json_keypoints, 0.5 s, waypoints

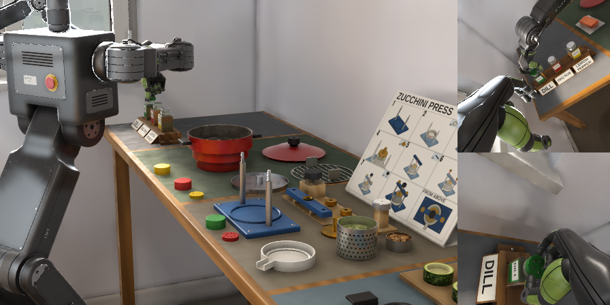R 589 150 97, 0 1 -100, 90 43 0, 20, tips 17 23 106, 17 70 108, 7 45 63, -10 42 56, -22 42 51. L 359 285 275, 0 0 -100, -82 58 0, 69, tips 15 -5 125, 24 -89 126, 6 -89 125, -10 -40 66, -22 -39 60. Base. Camera -1419 -1494 611, 81 52 -27, 54 -84 -1
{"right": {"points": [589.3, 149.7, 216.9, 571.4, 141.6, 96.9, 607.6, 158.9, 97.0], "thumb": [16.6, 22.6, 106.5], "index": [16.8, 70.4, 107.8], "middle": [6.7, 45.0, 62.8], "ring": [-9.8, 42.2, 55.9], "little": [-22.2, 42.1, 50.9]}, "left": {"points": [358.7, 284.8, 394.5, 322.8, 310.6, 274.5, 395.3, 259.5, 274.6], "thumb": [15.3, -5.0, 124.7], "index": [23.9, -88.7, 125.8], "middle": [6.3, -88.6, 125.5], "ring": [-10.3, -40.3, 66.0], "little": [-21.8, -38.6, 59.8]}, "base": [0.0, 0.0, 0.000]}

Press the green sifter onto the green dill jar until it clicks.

{"right": {"points": [588.8, 149.2, 219.2, 565.8, 138.8, 99.1, 612.1, 160.9, 99.3], "thumb": [15.4, 15.3, 106.7], "index": [15.8, 79.0, 107.2], "middle": [6.7, 44.0, 68.8], "ring": [-9.7, 40.3, 60.6], "little": [-21.4, 39.3, 54.7]}, "left": {"points": [358.6, 284.8, 394.5, 322.8, 310.6, 274.4, 395.4, 259.5, 274.6], "thumb": [15.4, -5.1, 124.7], "index": [23.9, -88.9, 125.8], "middle": [6.3, -88.5, 125.4], "ring": [-10.3, -40.2, 66.0], "little": [-21.5, -38.6, 59.8]}}
